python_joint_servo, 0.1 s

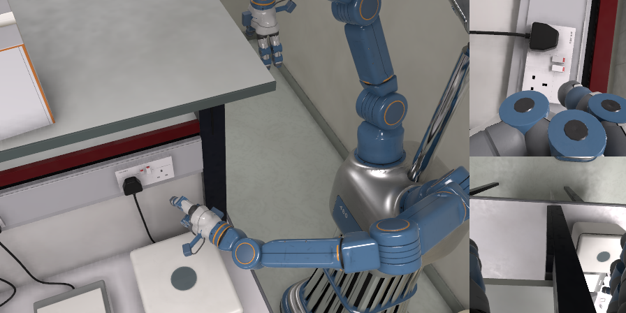R joints -6 11 6 56 -23 115 -88, 393 -274 1542, 0 0 -100, 0 100 0, 115, tips 0 -72 116, 15 70 117, -15 70 117. L joints 17 60 37 73 63 31 64, 696 -39 1296, 50 -86 -7, 18 3 98, 0, tips 0 20 119, 15 11 51, -15 12 50. Torso joints 361. Camera 818 630 2248, -24 -61 -75, -93 36 0
right.servo_j([-0.102, 0.192, 0.107, 0.984, -0.402, 2.010, -1.527])
right.gripper.move(0.115)
right.move_thumb(0.000, -0.072, 0.116)
right.move_index(0.015, 0.070, 0.117)
right.move_middle(-0.015, 0.070, 0.117)
left.servo_j([0.292, 1.050, 0.641, 1.268, 1.107, 0.539, 1.114])
left.gripper.move(0.000)
left.move_thumb(0.000, 0.020, 0.119)
left.move_index(0.015, 0.011, 0.051)
left.move_middle(-0.015, 0.012, 0.050)
torso.move(0.361)

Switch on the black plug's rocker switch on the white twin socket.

left.servo_j([0.295, 1.045, 0.638, 1.270, 1.105, 0.547, 1.119])
left.gripper.move(0.003)
left.move_index(0.015, -0.003, 0.033)
left.move_middle(-0.015, -0.007, 0.031)
